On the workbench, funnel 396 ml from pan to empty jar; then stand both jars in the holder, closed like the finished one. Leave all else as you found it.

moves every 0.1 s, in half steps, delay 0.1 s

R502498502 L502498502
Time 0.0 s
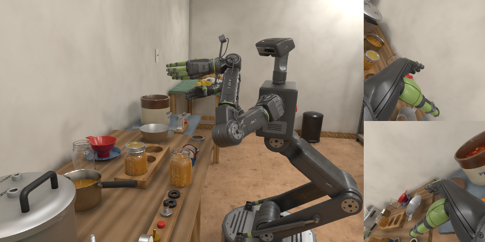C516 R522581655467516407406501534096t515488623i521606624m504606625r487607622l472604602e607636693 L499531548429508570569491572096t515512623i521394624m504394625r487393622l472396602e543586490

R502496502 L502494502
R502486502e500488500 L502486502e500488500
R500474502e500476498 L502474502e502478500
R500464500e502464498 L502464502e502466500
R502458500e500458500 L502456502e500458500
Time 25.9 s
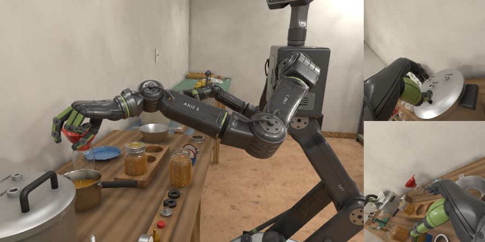C516 R506574576482516403402501518096t515488623i521606624m504606625r487607622l472604602e607602613 L436562402446579471569561538028t515475624i523432625m506431625r490460566l479461559e552561413

hold
hold
hold
hold
hold
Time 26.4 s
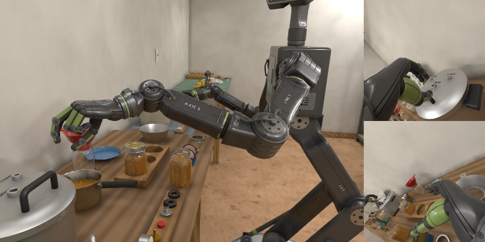C516 R506574575482516403402501518096t515488623i521606624m504606625r487607622l472604602e606602611 L437561401446579471569562538028t515475624i523432625m506431625r490460566l479461559e552561410

hold
hold
hold
hold
Lt500502500i500497500
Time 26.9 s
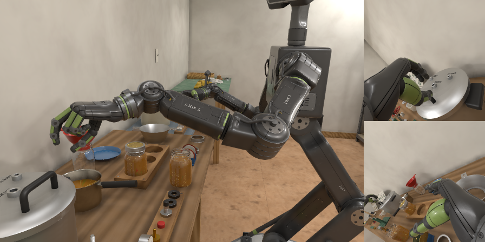C516 R506574574483516403402501518096t515488623i521606624m504606625r487607622l472604602e606602610 L437562400446579471569561538028t515475624i523432625m506431625r490460566l479461559e552561410

Lt500510502i500487503m500493502r500500503l500501501
R502498500 Lt500523502i499475502m500480502r499500526l501503516
Lt500530499i498473499m499472501r497470552l499489540
Lt500527497i498477496m498472499r496438548l493455545
Lm498482498r499445526l492435523
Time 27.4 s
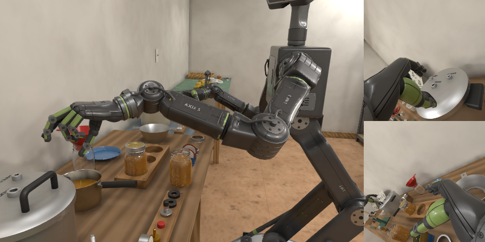C516 R506574574482516403402501518096t515488623i521606624m504606625r487607622l472604602e606602610 L437562400446579471569561538081t515501625i522404627m505407627r488446611l479458592e552561410

Lm499491498r500468503l495454503
Lr501486498l499477493
Lt500498501i500501501m500500499r500493498l500498500
L512490509496504496500t500483501i500512501m500512500r500509499l500516505
L527480523490510491500t500484501i500514501m500513500r500511500l500510504
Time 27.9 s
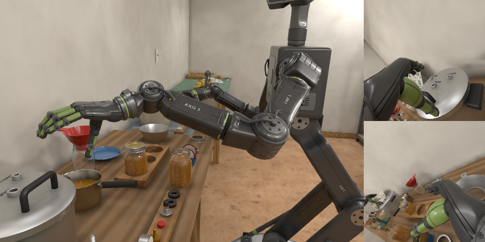C516 R506574574482516403402501518096t515488623i521606624m504606625r487607622l472604602e606602610 L437562400446579471569561538096t515512623i521395624m504394625r488396622l472399604e552561410

L544468540481518483500t501489500i500512500m500513500r500511500l501506502
L559456555475526475500t501495500i500511500m500512500r500512500l501506501
L567454565470532469500t500500498i500511500m500512500r500511500
L570458569466536466500t500498498i500505500m500505500r500505500
L563472567464538464500t500491500i500503500m500504500r500503500
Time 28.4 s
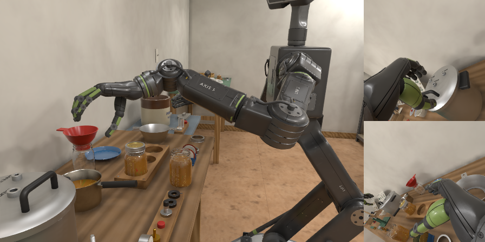C516 R506574574483516403402501518096t515488623i521606624m504606625r487607622l472604602e606602610 L451553413456582463586550508064t515496625i521418625m504417625r488417622l473417610e559551402

L553484561464538464500i500505500
L545498558464538464500t500496500i500502500
L539508552464538464500t500494500i500504500m500503500
L532516548466538464500t501482497i499508499m500506499
L530522547466538464500t500500499i500498500m500501500
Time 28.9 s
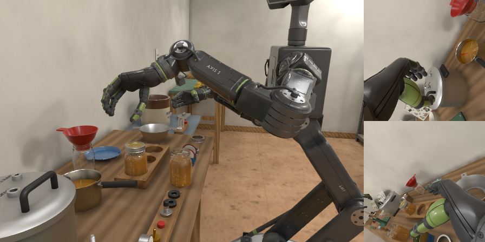C516 R506574574483516403402501518096t515488623i521606624m504606625r487607622l472604602e606602610 L464552427467579448592514464048t515485625i521423625m504420625r488419622l473417610e559544400

L526528545464538466500t500506500m500498500
L524532541462538466500
L518540537464536466500
L514546535464536464500
L512552531464538464500
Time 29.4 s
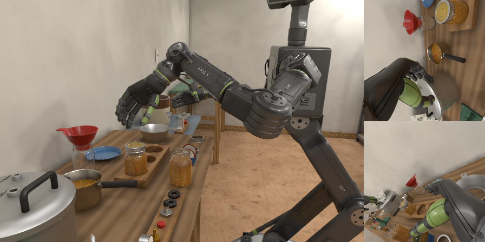C516 R506574574482516403402501518096t515488623i521606624m504606625r487607622l472604602e606602610 L470562437471568433571468437052t515486624i521420625m504420625r488419622l473417610e551546405

L510556530464538466500
L503566524464536466500
L495578518464536466500
L485592513464536466500
L476604507464536466500
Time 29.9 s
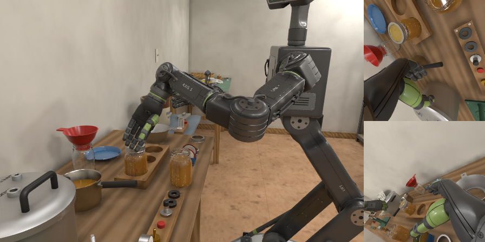C516 R506574574482516403402501518096t515488623i521606624m504606625r487607622l472604602e606602610 L470580443466553422531428437052t515487624i521420625m504420625r488419622l473417610e542551414

L472604501468534468500
L472596497473530473500
L478576497479524479500
L484554499483518485500
L492530500492510492500
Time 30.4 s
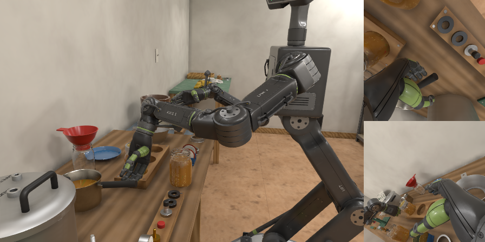C516 R506574574482516403402501518096t515488623i521606624m504606625r487607622l472604602e606602610 L462605443457542420494410456052t515487624i521420625m504420625r488419622l473417610e535559425

L498510502498504498500
hold
hold
hold
L502500498t500498500i500501500m500501500r500501500l500499500
L495510486500496500500t500487500i500512500m500512500r500512500l500510500
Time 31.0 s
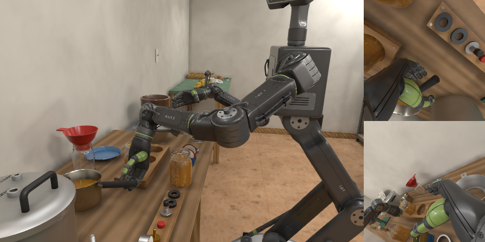C516 R506574574482516403402501518096t515488623i521606624m504606625r487607622l472604602e606602610 L461608443455541420491409459052t515487624i521420625m504420625r488419622l473417610e534560427

L489520473500494500500
L480524459500496500500t500489500i500513500m500512500r500512500l500509499
L475524449t500491500i500506500m500507500l500509499
L478522451t500498500i500506500m500505500r500506500l500504500
L482518459t500497500i500504500m500504500r500505500l500505500
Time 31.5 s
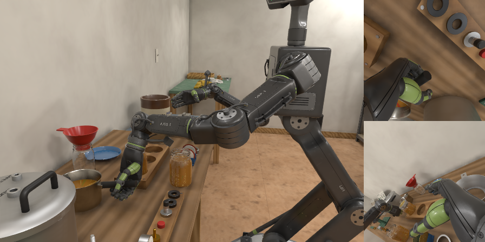C516 R506574574482516403402501518096t515488623i521606624m504606625r487607622l472604602e606602610 L456614433458541419492409458021t515471624i521435626m504435625r488434622l473432609e534561427

L486512469t500498499i500503499m500501500l500504500
L491508478t501486496i499508498m500503499
L497502490t500497499i500503499m500501499
L500498498t501491497i500506498m500503499
Lt499507502i500497501m500499501
